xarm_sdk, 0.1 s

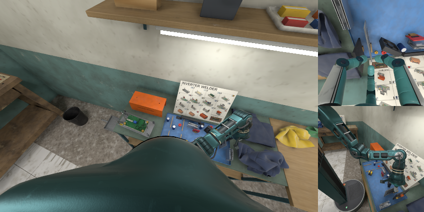R 415 -404 151, 24 -3 -97, 67 73 14, 23, tips 0 -20 152, 17 10 153, -17 10 153. Base. Camera 98 13 859, 53 10 -84, 19 -98 0
arm.set_servo_cartesian([415.3, -404.3, 150.6, 172.0, 11.3, 136.2])
arm.set_gripper_position(132)
arm.move_thumb(0.0, -19.6, 152.3)
arm.move_index(17.3, 10.0, 152.5)
arm.move_middle(-17.1, 9.8, 152.8)
base.move(0.0, 0.0, 0.0)

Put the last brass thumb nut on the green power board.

arm.set_servo_cartesian([427.5, -402.4, 155.5, 174.8, 10.3, 144.7])
arm.set_gripper_position(131)
arm.move_thumb(0.0, -19.4, 152.3)
arm.move_index(17.2, 10.4, 152.5)
arm.move_middle(-16.6, 9.9, 152.9)
